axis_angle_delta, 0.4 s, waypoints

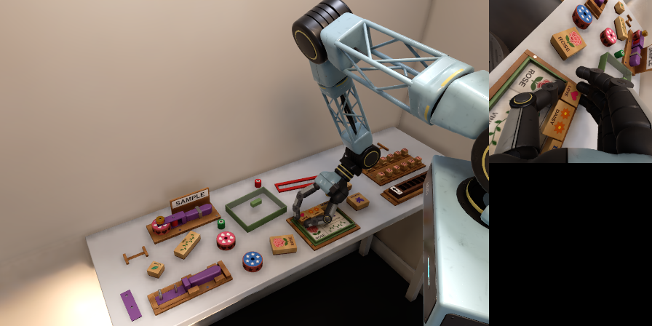R 440 -328 43, 49 54 -68, 87 -23 44, 20, tips 0 -22 176, 30 18 177, 0 21 178, -30 24 178. Base. Camera 302 582 915, 29 -76 -59, -94 -35 0

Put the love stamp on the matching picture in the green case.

position: 0.0 0.0 0.0; rotation: 0.63 0.77 -0.13 0.1; gripper: 2.6; thumb: 0.0 -0.3 0.0; index: 0.0 0.2 0.0; middle: 0.0 0.3 0.0; ring: 0.0 0.3 0.0
base: 0.0 0.0 0.0
